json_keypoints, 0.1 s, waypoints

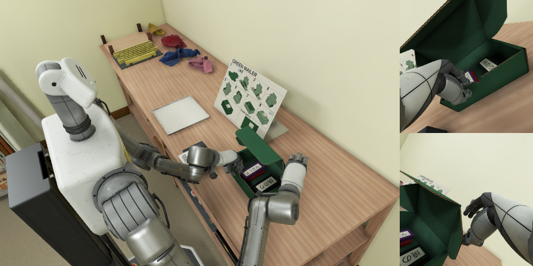R 620 -216 191, 51 45 -73, 68 31 66, 52, tips 13 18 134, 25 86 135, 7 88 135, -12 89 131. L 508 -25 70, 18 -1 -98, -98 7 -18, 0, tips 18 -46 132, 25 -59 134, 6 -60 134, -11 -61 131. Base. Camera 92 -659 1016, 30 67 -68, 85 -51 -13
{"right": {"points": [558.2, -269.8, 279.1, 595.3, -227.5, 167.1, 644.6, -205.3, 215.1], "thumb": [13.3, 18.5, 134.1], "index": [24.5, 85.9, 135.3], "middle": [6.8, 88.1, 135.2], "ring": [-11.6, 89.1, 131.3]}, "left": {"points": [486.2, -23.1, 187.7, 497.8, -24.1, 67.9, 517.4, -25.5, 71.4], "thumb": [18.0, -46.2, 132.1], "index": [25.1, -58.7, 134.5], "middle": [5.7, -59.9, 134.2], "ring": [-11.1, -60.9, 131.1]}, "base": [0.0, 0.0, 0.000]}

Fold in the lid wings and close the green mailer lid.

{"right": {"points": [551.1, -263.4, 278.5, 593.2, -220.3, 170.5, 634.9, -202.8, 210.6], "thumb": [12.8, 23.0, 133.0], "index": [24.3, 82.5, 134.7], "middle": [6.8, 85.1, 134.2], "ring": [-11.6, 87.1, 131.3]}, "left": {"points": [486.6, -23.6, 183.1, 497.6, -24.2, 63.2, 517.2, -25.6, 66.7], "thumb": [20.0, -72.9, 118.6], "index": [21.6, -41.7, 126.4], "middle": [5.5, -53.6, 130.9], "ring": [-11.0, -56.3, 129.3]}}
